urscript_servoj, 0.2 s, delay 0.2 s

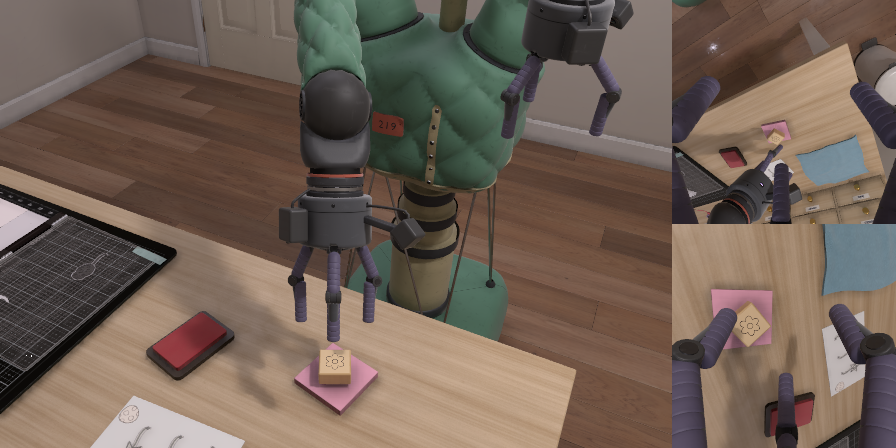R joints -21 59 25 43 -28 32 101, 746 132 116, 45 22 -87, 78 38 50, 78. L joints 3 13 10 96 -23 62 7, 503 280 291, 0 0 -100, 0 100 0, 102. Torso joints 198. Camera 1169 355 628, -70 -37 -61, -46 89 0
servoj([-0.3724, 1.0333, 0.4407, 0.7554, -0.4848, 0.5534, 1.7698]) # right
rq_move(59) # right
servoj([0.0574, 0.2226, 0.1670, 1.6750, -0.3964, 1.0887, 0.1299]) # left
rq_move(0) # left
set_torso([0.198])

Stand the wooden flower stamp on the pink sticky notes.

servoj([-0.3771, 1.0261, 0.4325, 0.7567, -0.4753, 0.5693, 1.7618]) # right
